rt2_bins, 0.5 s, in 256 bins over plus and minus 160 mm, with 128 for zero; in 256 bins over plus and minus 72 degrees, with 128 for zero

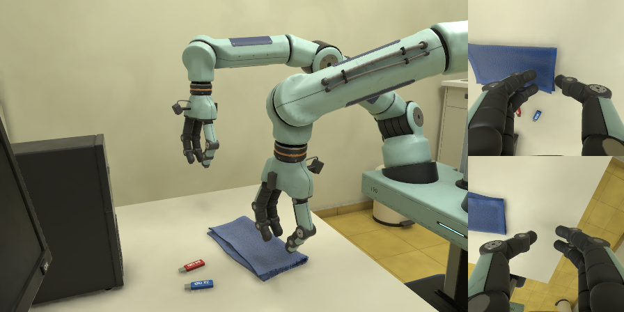R 773 -184 914, 8 1 -100, 29 -96 1, 33, tips 0 -28 176, 15 27 178, -15 27 178. L 693 181 835, 4 -14 -99, -30 94 -15, 32, tips 0 28 177, 15 -27 178, -15 -26 178. Camera 977 805 1208, -28 -92 -28, -95 30 -5

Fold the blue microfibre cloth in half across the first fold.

0 129 121 128 128 128 122 200 128 128 128 128 128 128 128 128 128 128 128 125 127 127 120 201 128 128 128 128 128 128 128 128 128
